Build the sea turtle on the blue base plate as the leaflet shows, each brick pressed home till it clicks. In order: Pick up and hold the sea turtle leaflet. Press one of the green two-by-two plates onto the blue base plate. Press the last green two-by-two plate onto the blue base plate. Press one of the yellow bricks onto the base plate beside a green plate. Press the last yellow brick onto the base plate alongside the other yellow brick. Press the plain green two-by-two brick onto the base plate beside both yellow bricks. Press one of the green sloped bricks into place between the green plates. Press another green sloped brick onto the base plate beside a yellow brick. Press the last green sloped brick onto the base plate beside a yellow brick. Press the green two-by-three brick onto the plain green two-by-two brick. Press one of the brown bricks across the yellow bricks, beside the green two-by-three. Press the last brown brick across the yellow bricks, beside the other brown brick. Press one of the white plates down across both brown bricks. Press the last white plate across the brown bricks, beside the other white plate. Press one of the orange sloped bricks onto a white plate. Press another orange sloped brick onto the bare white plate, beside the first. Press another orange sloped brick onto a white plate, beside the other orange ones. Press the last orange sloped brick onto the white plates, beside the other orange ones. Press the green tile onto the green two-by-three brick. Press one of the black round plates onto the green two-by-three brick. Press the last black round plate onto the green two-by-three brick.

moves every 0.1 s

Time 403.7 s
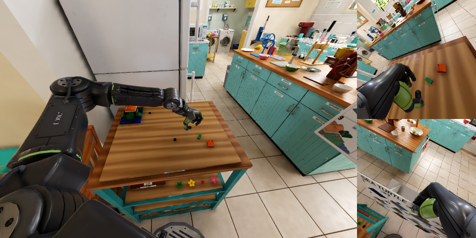C541 R658518283465591522593532517000t514540625i518553626m504553626r487552621l473552609e618518223 L516608357503600497417501445015t517474607i517432607m507456574r490460566l479461559e420545329 E524541

L523501487501519501500
L523500487501519500500
L522500487501519500500
L520501488501519500500
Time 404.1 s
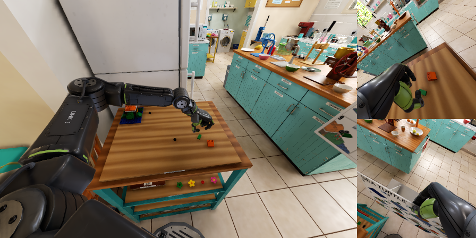C541 R658518283465591522593532517000t514540625i518553626m504553626r487552621l473552609e618518223 L528609351501600498403500474015t517474607i517432607m507456574r490460566l479461559e428547332 E524541

L519501489501519500500
L516501490501518500500
L515501491501515500500e520505504
L514503491501510500500e519501503
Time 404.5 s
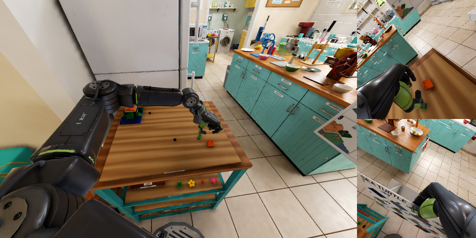C541 R658518283465591522593532517000t514540625i518553626m504553626r487552621l473552609e618518222 L535610347500600499400500498015t517474607i517432607m507456574r490460566l479461559e436550334 E524541

Rt505520492 L510506493500505500500e514503502
L505507496e507506501
L501504498
hold
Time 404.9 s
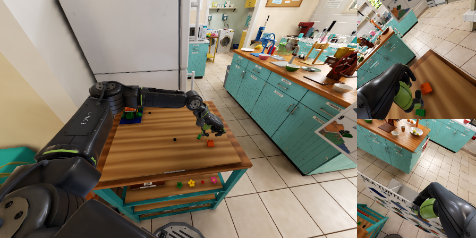C541 R658518283465591522593532517000t514540625i518553626m504553626r487552621l473552609e618517223 L538613346500600498400500501015t517474607i517432607m507456574r490460566l479461559e440551335 E524541

hold
hold
hold
hold
